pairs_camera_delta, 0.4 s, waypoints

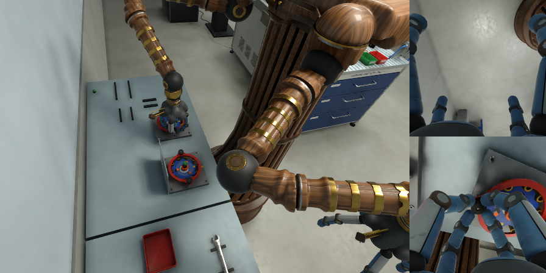R -151 -38 1117, -9 64 76, 13 -75 64, 23, tips 0 -20 179, 21 0 179, 1 23 180, -22 1 179. L 448 309 650, -9 64 76, -85 -45 28, 195, tips 0 110 179, 110 0 179, 0 -110 179, -110 0 179. Base. Camera 1763, 9 -64 -77

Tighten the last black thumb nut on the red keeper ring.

R: position x=+0 y=+0 z=+0 rotation rx=-3.8 ry=+26.9 rz=+33.0 grip=-18 thumb thumb_x=+0 thumb_y=+10 thumb_z=-6 index index_x=-16 index_y=+1 index_z=-9 middle middle_x=-1 middle_y=-20 middle_z=-10 ring ring_x=+19 ring_y=+0 ring_z=-9 | L: position x=+0 y=+0 z=+0 rotation rx=-0.1 ry=+0.0 rz=+0.0 | base forward=+0 left=+0 turn_left=+0.0
